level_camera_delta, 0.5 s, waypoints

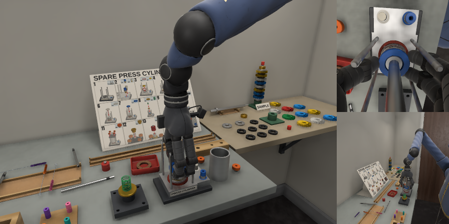R 15 357 511, 0 100 0, 35 0 -94, 40, tips 0 -32 176, 15 32 178, -15 30 178. Base. Camera 1234, -1 36 93, 100 2 0

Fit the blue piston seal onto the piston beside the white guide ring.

R500500500500500500507t500496500i500504500m500504500 B500500500
